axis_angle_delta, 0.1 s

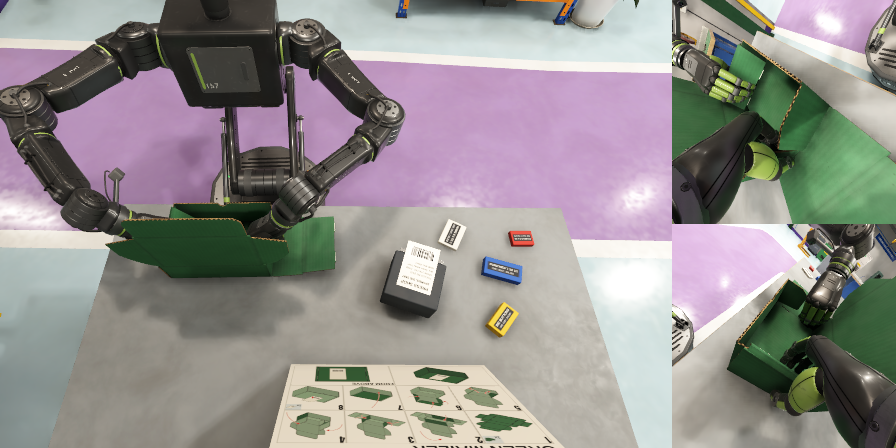R 530 -106 833, 2 4 -100, 3 100 4, 43, tips 15 22 124, 21 80 125, 4 81 125, -12 79 122, -27 77 109. L 557 115 819, 34 8 -94, 16 98 14, 0, tips 15 -37 125, 20 -49 125, 4 -49 124, -13 -47 121, -27 -48 108. Base. Camera 922 244 1657, -46 3 -89, 5 100 2

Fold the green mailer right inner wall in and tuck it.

right position: 0.0 -0.4 -0.6; rotation: -0.97 0.25 0.00 1.8; gripper: 2.8; thumb: 0.2 1.5 -0.3; index: 0.0 -1.0 -0.1; middle: 0.0 -0.6 -0.1; ring: 0.0 -0.4 0.0; little: 0.0 -0.1 0.0
left position: 0.0 0.1 -0.9; rotation: 0.57 0.82 -0.05 0.7; thumb: 0.8 -2.9 -1.3; index: -0.1 1.3 -0.6; middle: 0.0 0.2 -0.2; ring: 0.0 0.1 0.0
base: 0.0 0.0 0.0
